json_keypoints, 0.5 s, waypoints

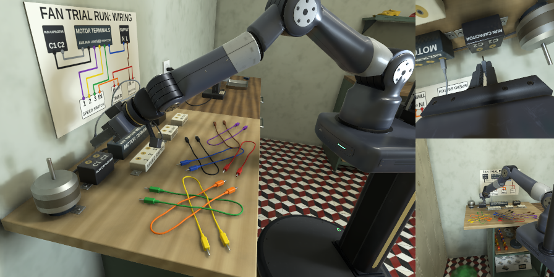R 853 89 101, 77 -15 -61, 19 98 0, 10. Base. Camera 649 649 388, -12 -89 -44, -99 10 6
{"arm": {"points": [759.6, 107.2, 175.0, 849.7, 74.1, 101.4, 855.5, 103.4, 101.3]}, "base": [0.0, 0.0, 0.000]}

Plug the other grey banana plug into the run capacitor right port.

{"arm": {"points": [763.3, 104.7, 170.3, 853.7, 73.3, 96.8, 858.7, 98.1, 96.7]}, "base": [0.4, 0.1, 0.000]}
